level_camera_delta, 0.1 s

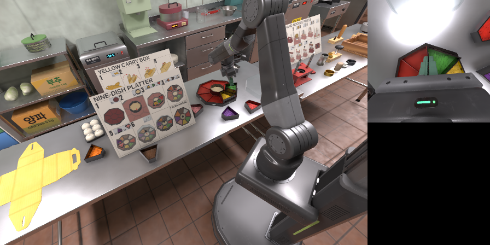R 252 603 890, 29 96 4, 11 0 -99, 2. Base. Camera 670, -5 72 69, 100 7 0

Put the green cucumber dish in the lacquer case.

R500506500500500500498 B500500500
